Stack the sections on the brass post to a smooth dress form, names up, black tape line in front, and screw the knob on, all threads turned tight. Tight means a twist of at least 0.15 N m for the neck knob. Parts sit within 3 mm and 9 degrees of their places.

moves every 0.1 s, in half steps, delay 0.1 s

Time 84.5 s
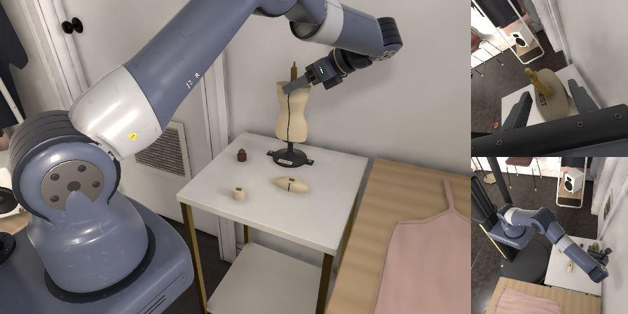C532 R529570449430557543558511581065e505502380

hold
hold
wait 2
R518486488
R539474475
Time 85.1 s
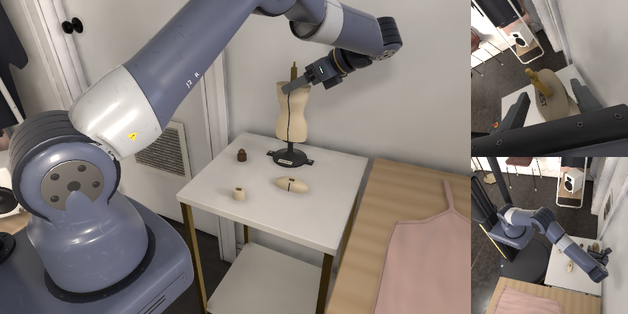C532 R529570449430557543558511581068e505502380

R554460471502510499500
R559450477504520499500
R545452492508528501500
R529460507510534502500
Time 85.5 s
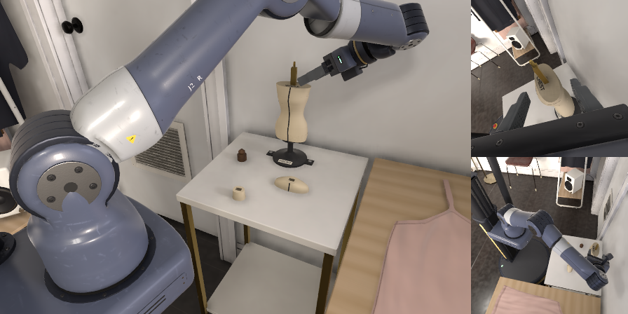C532 R541560444435556551566509575068e508501374

R520462515510536502500
R514466520508536501497
R511466522507538502497
R508468522508538504500
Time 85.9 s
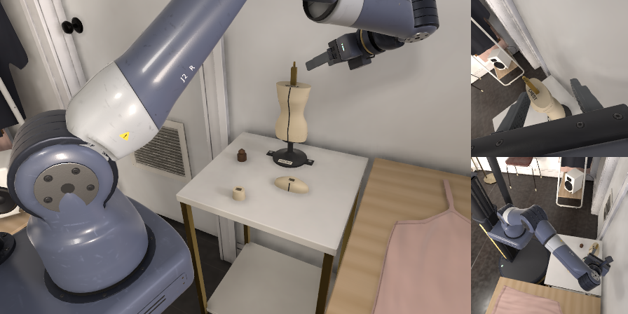C532 R545554447448552568581506558068e505494370

R501472523508536504500
R492474525508538504500
R478482523505538503500
R465490521504538505500
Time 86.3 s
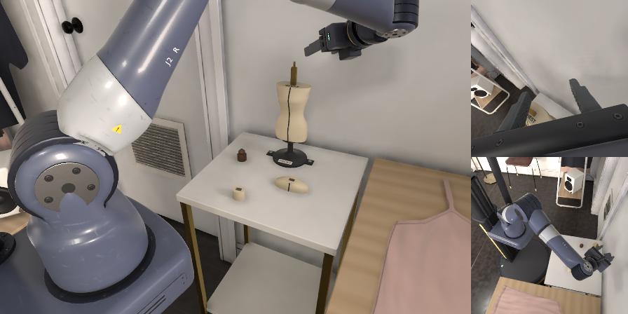C532 R546547453469546583594506532065e496484367

R454492517504538505500
R446494513501536504497
R440496508499536506500
R439496504499538506500
